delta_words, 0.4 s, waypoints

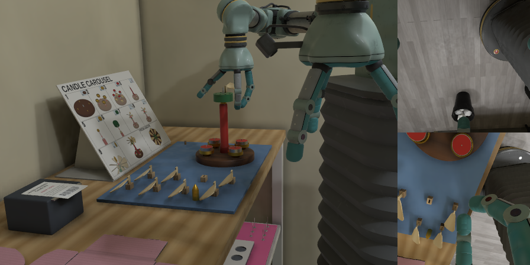R 96 192 1157, 0 100 1, 86 0 -51, 81, tips 0 -115 125, 13 8 147, -13 8 147. L 168 135 522, 0 100 0, -15 0 99, 142, tips 0 82 147, 71 -41 147, -71 -41 147. Base. Camera 389, -1 23 97, 100 4 0

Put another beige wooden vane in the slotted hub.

R left 14 down 42 near 73 cw 51 open 1t500498498i499500500m500500500 L right 0 B500500500
